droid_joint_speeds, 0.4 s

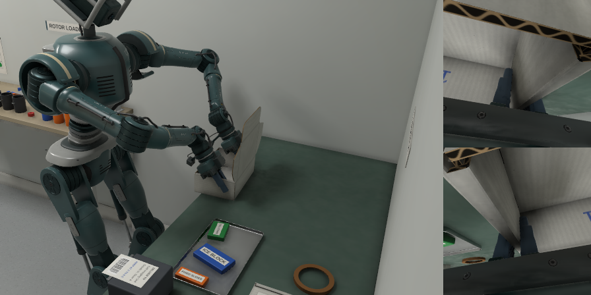R joints 73 2 -109 83 38 -69 97, 498 66 845, 57 4 -82, -6 100 1, 9. L joints 71 60 -109 110 26 -50 85, 484 287 835, 57 3 -82, -6 100 0, 16. Torso joints 444. Base. Camera 984 -1062 1592, -37 82 -44, 91 42 3

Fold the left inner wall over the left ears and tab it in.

[0.00, 0.00, 0.00, 0.00, 0.00, 0.00, 0.00, 0.93, 0.04, -0.01, -0.05, 0.00, 0.00, 0.01, 0.03, 0.94, 0.001, 0.000, 0.000, 0.000]
